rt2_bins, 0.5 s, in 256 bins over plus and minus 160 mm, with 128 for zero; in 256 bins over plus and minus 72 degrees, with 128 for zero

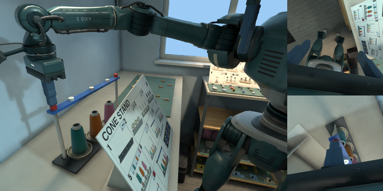R 585 -442 1080, 0 -2 -100, 20 -98 2, 0. L 350 -8 1258, 0 0 -100, 0 -100 0, 110. Base. Camera 674 33 1295, -61 -67 -42, -74 67 3

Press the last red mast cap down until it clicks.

0 128 128 136 128 128 128 255 128 128 128 128 128 128 0 128 128 128
